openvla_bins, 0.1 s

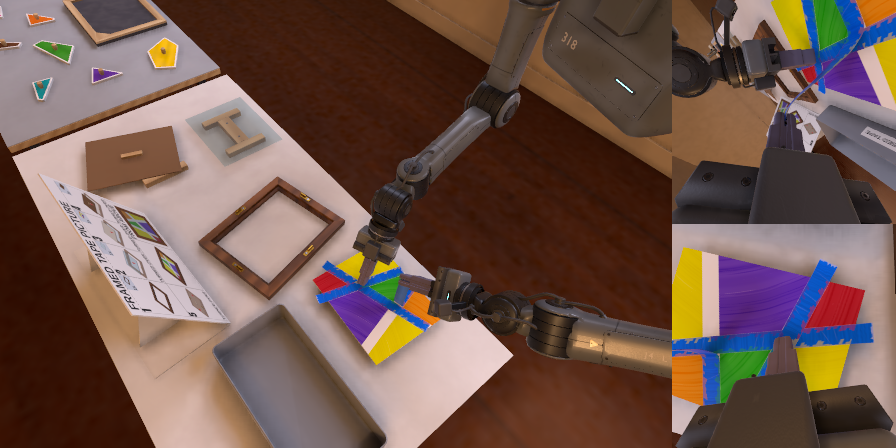R 67 132 1051, -29 86 42, -87 -42 26, 0. L 147 117 898, -73 -18 66, -23 97 1, 1. Base. Camera 960, 4 -59 -80

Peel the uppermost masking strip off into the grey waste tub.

128 128 128 128 128 128 0 137 113 124 129 123 119 0 128 128 128
